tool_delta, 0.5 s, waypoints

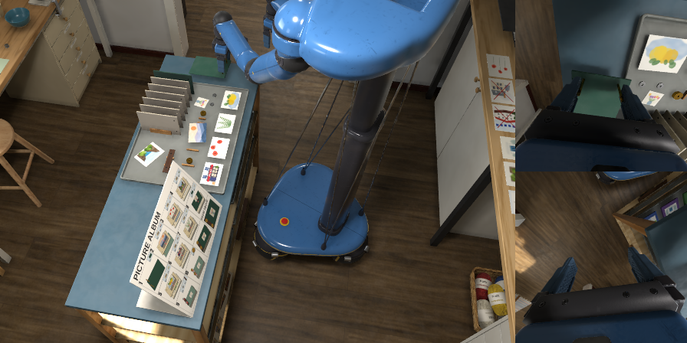R 78 1432 1648, 0 100 0, -54 0 -84, 94. L -138 1420 1474, -3 100 -2, -24 -3 -97, 72. Base. Camera 1510, 0 84 54, 100 -1 0

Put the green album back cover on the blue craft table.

R500500500 L509485546503503491495 B500500500
